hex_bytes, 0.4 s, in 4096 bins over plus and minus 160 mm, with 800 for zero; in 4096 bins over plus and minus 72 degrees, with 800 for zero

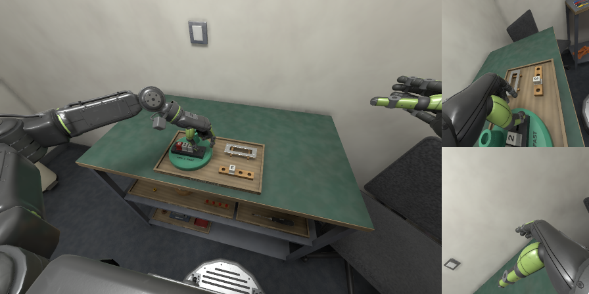R 340 158 297, -57 19 80, 81 -3 58, 96, tips 15 -12 123, 21 106 124, 4 106 125, -13 107 122, -28 104 102. L -58 409 383, 15 98 -11, -96 12 -24, 20, tips 15 -23 124, 15 -71 125, 6 -44 74, -10 -40 66, -22 -39 59. Base. Camera 514, 0 73 68, 100 0 0

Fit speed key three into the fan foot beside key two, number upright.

8008017FC8008008000008008008008008008008008008008008008008008008008D56F183570B764B37CB7800800800800800800800800800800800800800800800800800800
